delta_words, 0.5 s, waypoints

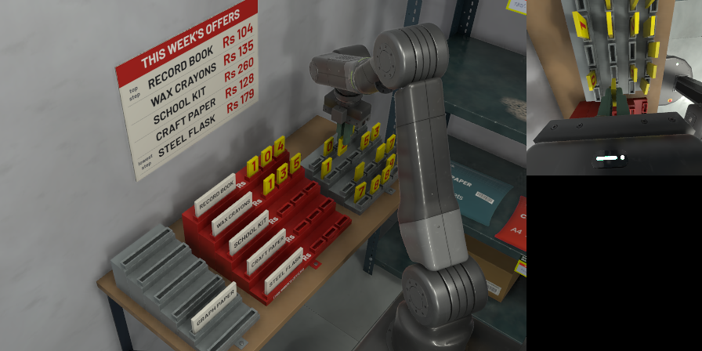R 205 973 1234, 0 100 1, 77 0 -64, 7. Base. Camera 1129, 0 67 75, 100 0 0

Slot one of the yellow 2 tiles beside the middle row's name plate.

R left 70 up 24 near 82 tipaway 0 close 7 B500500500
